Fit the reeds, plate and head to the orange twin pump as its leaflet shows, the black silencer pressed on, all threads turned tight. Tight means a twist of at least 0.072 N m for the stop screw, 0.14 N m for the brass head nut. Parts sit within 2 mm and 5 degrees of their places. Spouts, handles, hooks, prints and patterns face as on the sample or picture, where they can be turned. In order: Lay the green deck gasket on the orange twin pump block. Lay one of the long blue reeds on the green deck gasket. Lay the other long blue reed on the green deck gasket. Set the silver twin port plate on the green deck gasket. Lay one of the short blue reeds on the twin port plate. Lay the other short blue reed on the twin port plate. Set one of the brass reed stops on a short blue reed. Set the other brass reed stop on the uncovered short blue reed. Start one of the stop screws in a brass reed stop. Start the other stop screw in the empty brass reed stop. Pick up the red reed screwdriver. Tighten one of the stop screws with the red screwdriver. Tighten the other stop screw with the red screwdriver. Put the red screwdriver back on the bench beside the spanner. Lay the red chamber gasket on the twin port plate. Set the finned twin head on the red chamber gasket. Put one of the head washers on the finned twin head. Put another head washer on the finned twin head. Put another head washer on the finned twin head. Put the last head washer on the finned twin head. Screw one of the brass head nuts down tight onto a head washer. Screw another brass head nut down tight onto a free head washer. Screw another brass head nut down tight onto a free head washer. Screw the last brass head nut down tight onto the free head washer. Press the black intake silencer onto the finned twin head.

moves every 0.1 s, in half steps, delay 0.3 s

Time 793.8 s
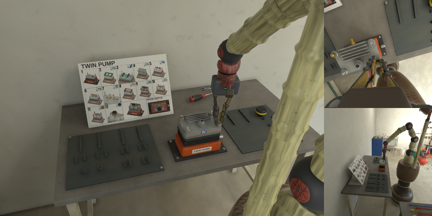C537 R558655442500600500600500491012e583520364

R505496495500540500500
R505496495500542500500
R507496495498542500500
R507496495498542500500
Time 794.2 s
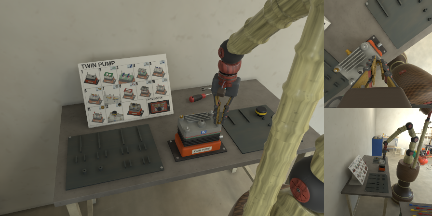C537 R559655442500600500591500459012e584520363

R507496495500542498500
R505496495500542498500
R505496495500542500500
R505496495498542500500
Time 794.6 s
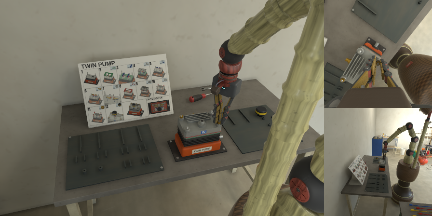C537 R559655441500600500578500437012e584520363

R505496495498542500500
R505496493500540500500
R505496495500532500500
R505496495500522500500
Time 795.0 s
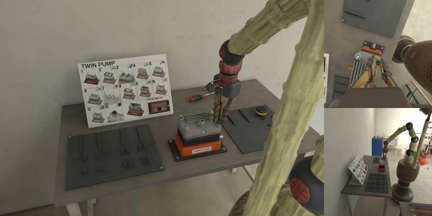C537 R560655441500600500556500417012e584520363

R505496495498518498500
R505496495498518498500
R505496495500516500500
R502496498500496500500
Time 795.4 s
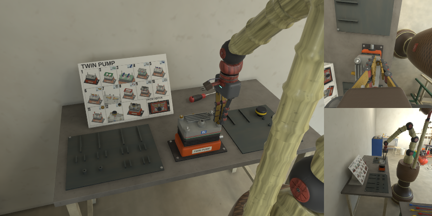C537 R560655441500600500536500407012e584520363

hold
hold
hold
hold
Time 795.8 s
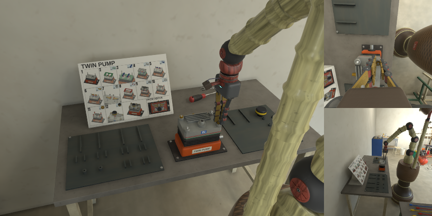C537 R560655441500600500533500406012e584520363

R502496498500500500510
hold
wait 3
R504498499
hold
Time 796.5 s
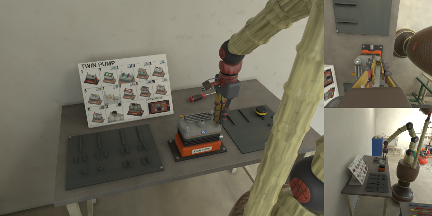C537 R560655441501600500534500406015e584520363

hold
hold
R504484499
R509472503500502500497
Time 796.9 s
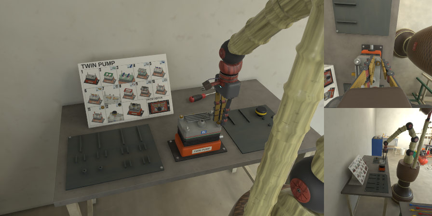C537 R560655441501600500534500406022e584520363

R533474513500516502500
R561486522500532502500
R583508533500542500500
R591526537500548498500
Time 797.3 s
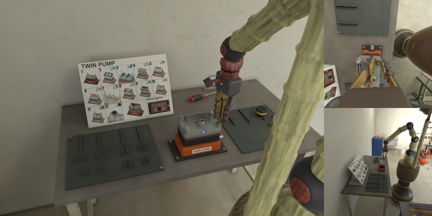C537 R561652441500600500532500405022e584519362

R593536537500550498500
R596536539502552500500
R595534537502550500500
R595534537500550498500
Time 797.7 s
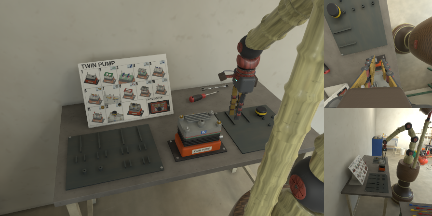C537 R576654448500600500505500400019e588520366

R596534539500550498500
R596536541502550498500
R596536539502550498500
R595536537502552498500
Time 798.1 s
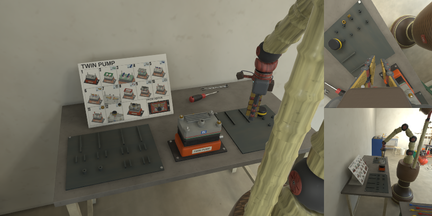C537 R599663457499600499463499407019e593524377

R596536539502552498500
R594536539502550498500
R594534539502550498500
R591534537502550498500
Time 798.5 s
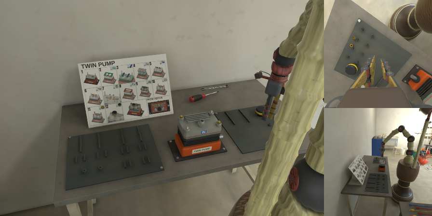C537 R619671466499600499431499428019e602531389

R581536533502544498500
R563536526500536498500
R537532514500522498500
R513526504
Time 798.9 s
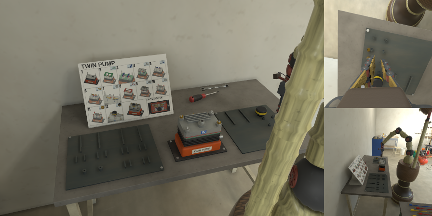C537 R639679475499600499410498457019e613539399

R500514500
R498502498502500498500
hold
hold
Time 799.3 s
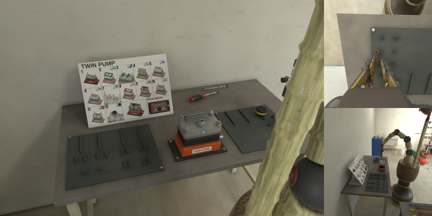C537 R646687478499600499405498470019e618546406

hold
hold
hold
R496496499
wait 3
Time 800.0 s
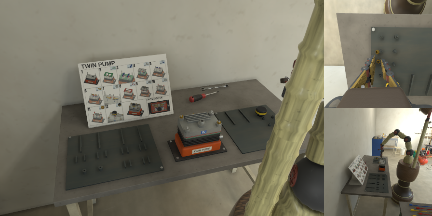C537 R646687478500600499405499470019e618546406

R497506496
R499516496500498500500
R499520496
R500516498
R497508496
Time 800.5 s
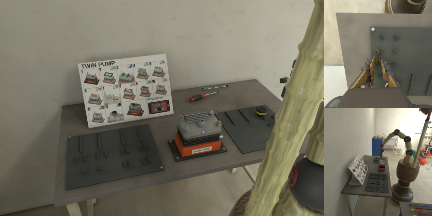C537 R646687478500600499405499470019e618546406

hold
hold
R500498498502500500490
hold
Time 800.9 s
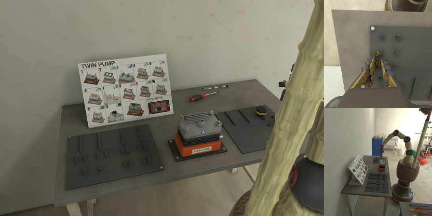C537 R646692478499600499405499469019e619548408

hold
hold
hold
hold
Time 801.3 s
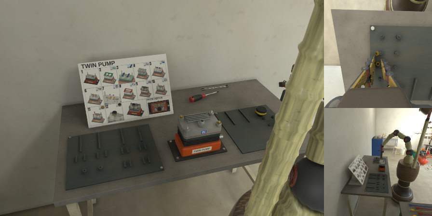C537 R646692478500600500405500469019e619548408

hold
hold
R498496498500500500496
hold
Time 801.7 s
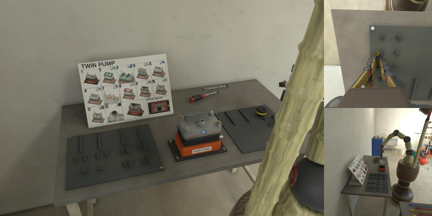C537 R646692478500600500405500469013e619548408

hold
R498484498
R495468497
R489450494500496498500
R481442493500486500500
R472448492500460500500
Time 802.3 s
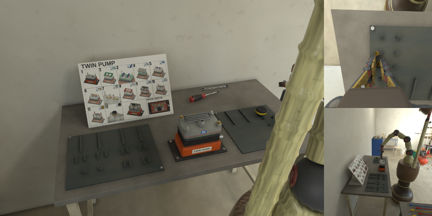C537 R646691478499600500405499469012e619548407

R470462491498434500500
R466474491498422500500
R462478490500420500500
R457480487500420500500
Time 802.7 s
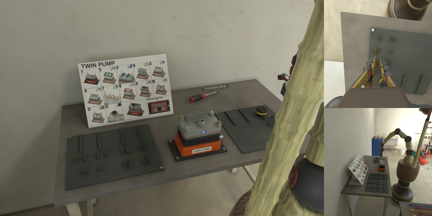C537 R643682477500600500408500461012e615542402

R455478487500420500500
R455478487498420500500
R456478489498420500500
R456480489500420502500
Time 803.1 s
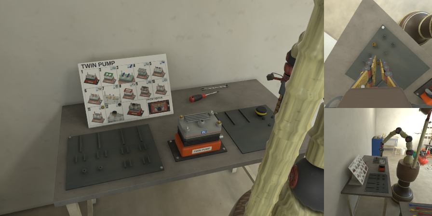C537 R634676475501600500451500413012e611538398

R457480487500422502500
R457480487500422500500
R455480487500420500500
R455480487498420500500
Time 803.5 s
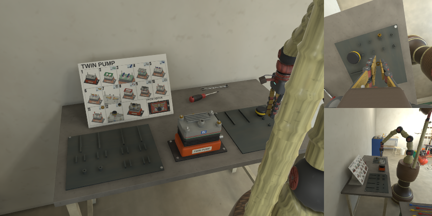C537 R625672473500600500509500400012e606534395

R458478489498420500500
R458480489500420500500
R457480487500420502500
R457480487500420502500
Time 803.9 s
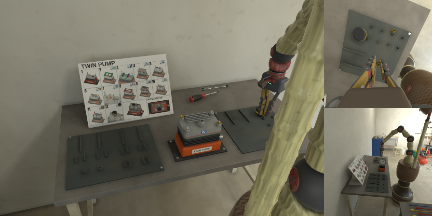C537 R615668470501600500563499422012e601531391

R457480487498420500500
R456480489500420500500
R456480489500422500500
R457480487498422500500
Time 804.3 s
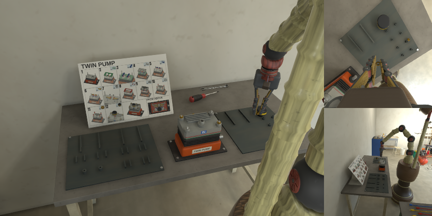C537 R607665468500600500594500465012e597529387

R459480487498420500500
R460480489500420500500
R457482487500420500500
R457480487500420500500
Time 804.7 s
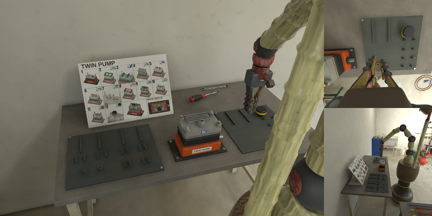C537 R596661466501600500595499531012e593526383

R458480489498420502500
R460480489498420502500
R460480489500420500500
R457480487500420500500
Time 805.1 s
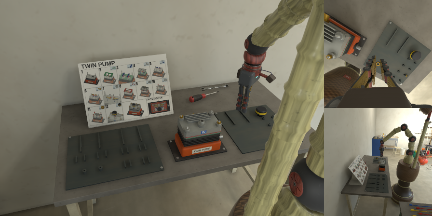C537 R587657464501600500561499580012e590524379

R457480487500422500500
R460480489500422500500
R460480489498420500500
R460480489498420502500
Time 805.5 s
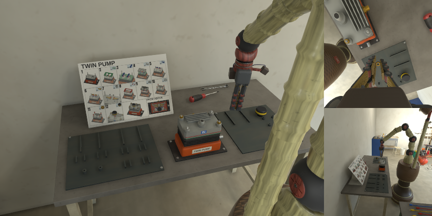C537 R579654462501600500512500599012e587523376

R460480489498420502500
R459480487500420500500
R460480489500420500500
R462484488500420500500
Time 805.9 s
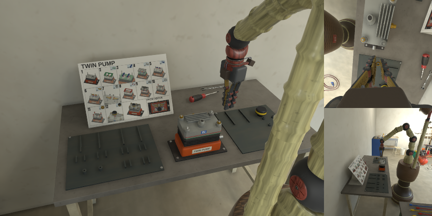C537 R568650459501600500448501585012e585522373

R466490489500424502500
R470502491498436502500
R476516492498452500500
R485524494500474500500
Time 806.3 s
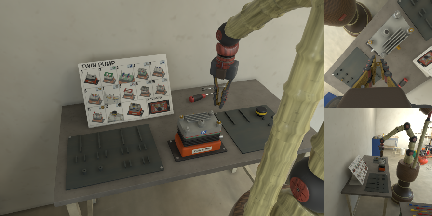C537 R559646457501600500408501540012e582521371

R495524497
R502514498500498502500
hold
hold
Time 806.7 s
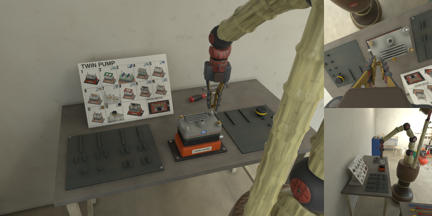C537 R553650456501600500400501505012e580522373

hold
hold
hold
R506498497
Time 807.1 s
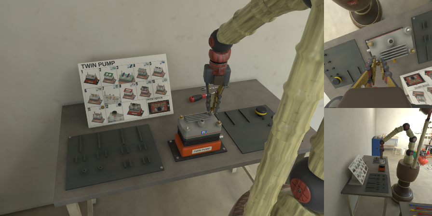C537 R553652456500600500400500504012e580522373

hold
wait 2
R504500501
R505502505
hold
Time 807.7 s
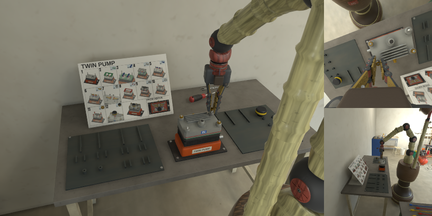C537 R553652455500600500400500504012e580522373

R504498499
hold
hold
hold
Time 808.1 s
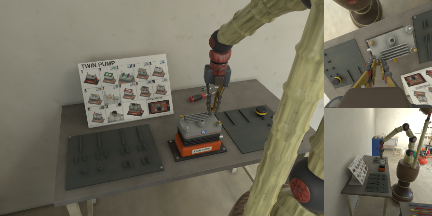C537 R554653456500600500400500504012e580523374

R502500498
R502502498
R504504497
R504504497
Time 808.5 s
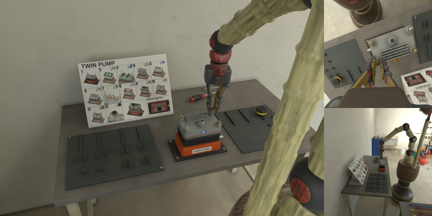C537 R554653456500600500400500504012e580523374

R502504498
R502504498
hold
R502496498
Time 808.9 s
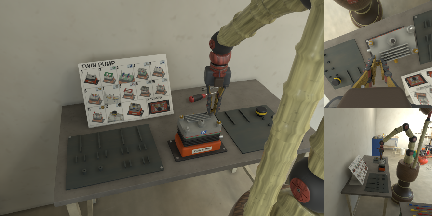C537 R554654456500600500400500504012e580523375

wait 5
R500496498500548500490
R498496500502596500500
R498498500502614500500
R498496502500616502500
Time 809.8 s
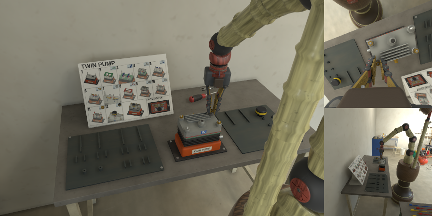C537 R554655456501600500400501504012e580523375

R501496504500616502500
R501496504502616502500
R503496504502616500500
R503496504500616500500
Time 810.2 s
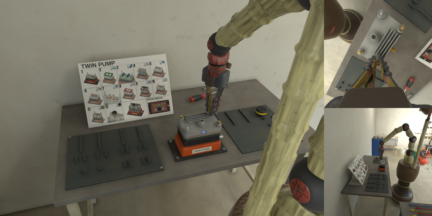C537 R553655456501600500424501566012e579523376

R505496503500614502500
R507496503502614502500
R509498503502616500500
R508498501500616500500
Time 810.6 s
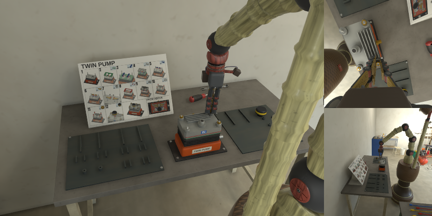C537 R552655458501600500512500599012e579524377

R510498500500616500500
R510498498500616500500
R510498498500616500500
R510498496500616500500
